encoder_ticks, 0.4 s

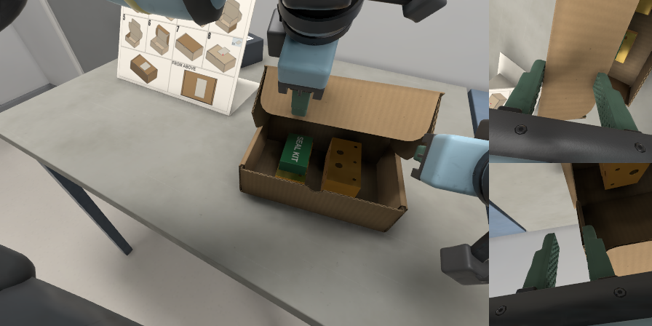R joints 150 41 -102 138 -125 86 100, 497 -143 152, 81 1 -59, -1 100 -1, 27. L joints 149 21 -90 103 87 -90 -8, 529 45 197, 49 1 -87, -87 0 -49, 52. Torso joints 330. Base. Head 19 47. Camera 213 26 370, 65 22 -73, 32 -95 0
3757,2516,885,3621,630,3023,3181,27,3742,2286,1023,3223,3039,1023,1962,52,330,0,0,2048,2264,2583

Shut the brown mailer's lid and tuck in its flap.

3778,2676,969,3487,921,3000,2860,26,3714,2302,1001,3319,3001,1039,2049,50,330,0,0,2048,2263,2583
